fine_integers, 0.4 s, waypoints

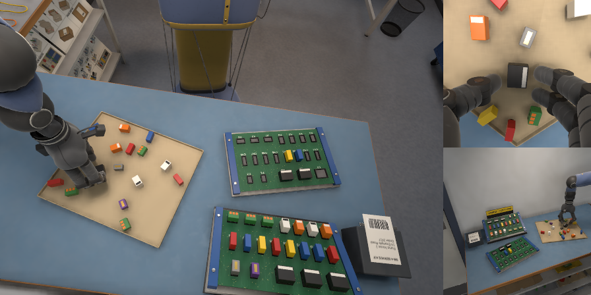R 734 -381 54, 1 0 -100, 96 29 1, 39, tips 0 -31 176, 15 30 178, -15 30 178. Camera 986 -111 657, -42 13 -90, 12 99 9
73448,-38059,5423,18648,25196,22,3869,0,-3105,17648,1517,2992,17801,-1517,3035,17771

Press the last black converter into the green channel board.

73529,-38018,3144,18625,25198,40,3337,0,-2855,17648,1517,2692,17801,-1517,2785,17771
